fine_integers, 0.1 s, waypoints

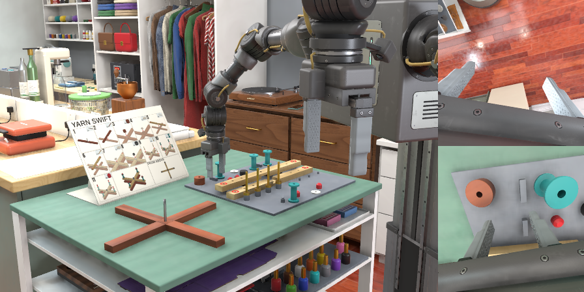R 220 -734 54, 0 0 -100, -83 -56 0, 57. L 401 410 421, 0 0 -100, 0 100 0, 110. Base. Camera 744 1009 600, -29 -93 -24, -95 30 -1
21970,-73372,5446,27684,-14797,-20,5742,40113,40958,42115,-17,31412,-1,11000,0,0,0

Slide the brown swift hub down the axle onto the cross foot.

22303,-73502,6233,27669,-14903,34,5743,40099,40994,42107,-20,31406,-1,11000,60,-2,1
